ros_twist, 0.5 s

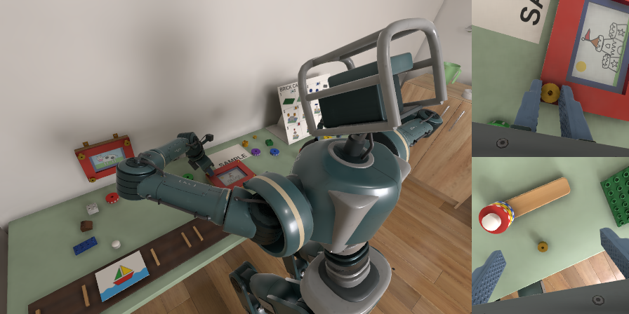R 302 -398 136, 0 0 -100, -29 -96 0, 110. L 483 123 48, 2 -41 -91, -100 -5 0, 21. Base. Camera -154 478 726, 61 -47 -64, -58 -81 5

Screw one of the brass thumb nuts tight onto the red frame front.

right_twist: {linear: {x: 0.000, y: 0.000, z: 0.000}, angular: {x: 0.00, y: 0.00, z: 0.00}}
right_gripper: {position: 0.110}
left_twist: {linear: {x: 0.001, y: 0.000, z: 0.001}, angular: {x: 0.00, y: 0.00, z: 0.00}}
left_gripper: {position: 0.033}
cmd_vel: {linear: {x: 0.000, y: 0.000}, angular: {z: 0.000}}
